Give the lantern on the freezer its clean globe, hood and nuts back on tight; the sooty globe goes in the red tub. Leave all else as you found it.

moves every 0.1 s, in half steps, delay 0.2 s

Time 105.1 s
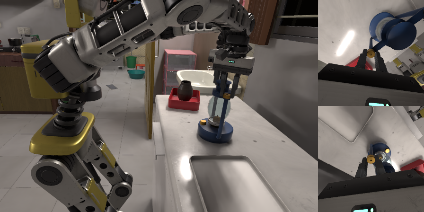C523 R558559402501600500416500554022e509493350 L563559441500600500414500449023e510512490

R499498499499448501500 L500500503500446500500
R500500500500418500500e504510496 L501500501500418500500
R500502503500396500500 L500500500500396500500e496486498
R500502500500386500500 L499500499500386500500
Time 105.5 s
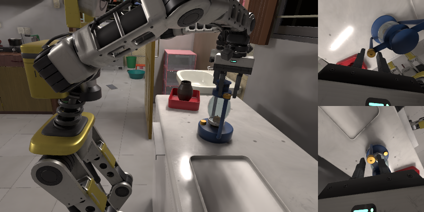C523 R558558402500600500405500532034e509494350 L563559441500600500429500429034e510512490

R499500499500384500500 L499498499500384500500
R500500500500384500500 L500500500500384500500
R500500500500384500500 L500500500500384500500
R500500500500384500500 L500500500500384500500
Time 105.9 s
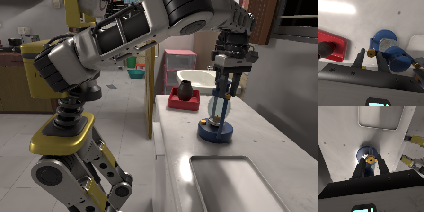C523 R558559402500600500418500443034e511499348 L563559441500600500515500401034e509509489

R500500500500384500500 L501500499500384500500
R500500500500384500500 L500500500500384500500
R500500500500384500500 L500500500500384500500
R500500500500384500500e503510495 L500500500500384500500e495482494
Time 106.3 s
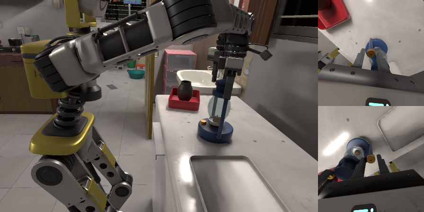C523 R558559402500600500479500402034e512502346 L563559441500600500578500438034e509507489

R500500500501388499500 L500500500500388500500
R500500500501406499500 L500498500500408500500
R500502500500436500466 L500500500500436500466
R500500500500482500500 L500500500500480500500
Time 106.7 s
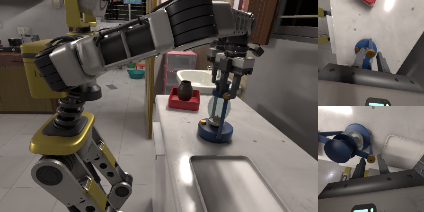C523 R558558402500600500557500418034e513505345 L563559441500600500599500515034e508504488

R500500500500524500500 L500500500500524500500
R500500500500558500500 L500500500500560500500
R500500500500580500500 L500500500500580500500
R500500500500588500500 L500500500500586500500
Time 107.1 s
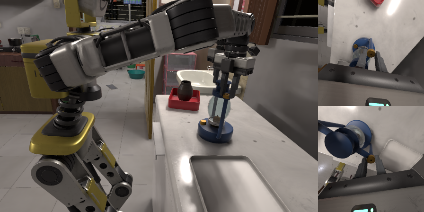C523 R558559402500600500555500417024e514505345 L563559441500600500599500512024e508504488

R500500500500588500500e494480508 L500500500500588500500
R500500500500588500500 L500500500500588500500
R500500500500586500500 L500500500500586500500
R500500500500574500500 L500500500500574500500
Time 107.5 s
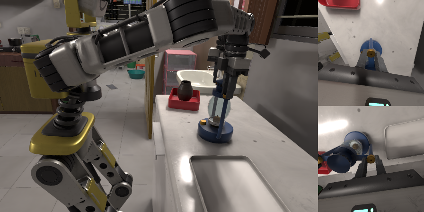C523 R558559402500600500502500400024e513503346 L563559441500600500590500457024e509506489

R500500500500562500500 L500500500500562500500
R500500500500556500500 L500500500500556500500
R500500500500550500500 L500500500500550500500
R501500499500532500500 L499500501500532500500
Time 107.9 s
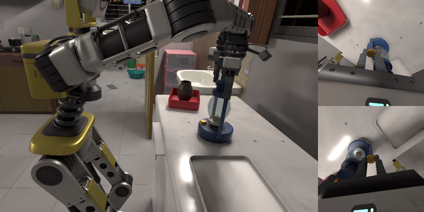C523 R558559402500600500448500415024e512500347 L563559441500600500553500415024e509508489

R501500499500514500500 L499500501500514500500
hold
hold
L499500501501516501500
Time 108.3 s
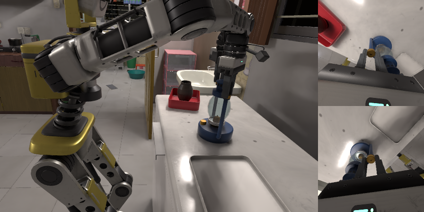C523 R558559402500600500437500422024e512500347 L563559441500600500541500409023e509509489

L499500501501534501500
L499500501500542500500
L499500501500538500500
L500500500500524500500
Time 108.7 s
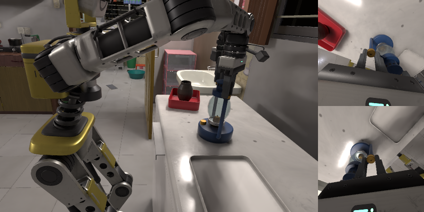C523 R558559402500600500437500422024e512500347 L563559441500600500522500403023e510509489

hold
hold
L499500501500518500500
L499500501500536500500
